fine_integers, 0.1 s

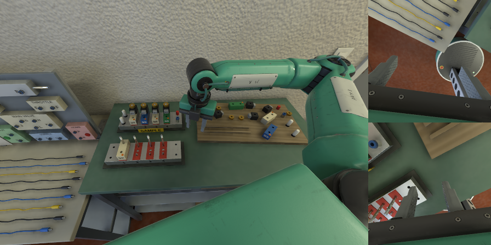R 433 -184 145, 0 0 -100, -63 -78 -1, 44. L 382 448 290, 0 0 -100, 0 -100 0, 110. Base. Head -20 49. Camera 128 -26 555, 62 -23 -75, -34 -94 0
43346,-18441,14537,-29575,10455,-48,4428,38248,44812,28985,31392,8,-24,11000,0,0,0,-3498,8493

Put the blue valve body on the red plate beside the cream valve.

42121,-24922,13477,-29130,11898,-40,4427,38238,44819,28969,31410,12,-18,11000,-1,6,0,-3495,8492
